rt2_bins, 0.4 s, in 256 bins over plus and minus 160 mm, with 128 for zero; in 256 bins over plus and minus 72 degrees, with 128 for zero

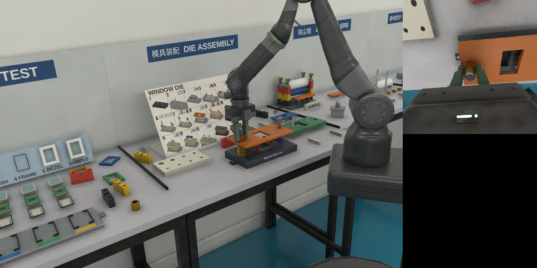R 494 -9 104, 0 0 -100, -58 -82 0, 29. Base. Camera 127 1200 600, 38 -86 -35, -92 -38 -7

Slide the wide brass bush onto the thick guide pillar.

0 128 128 128 128 128 127 153 128 128 128
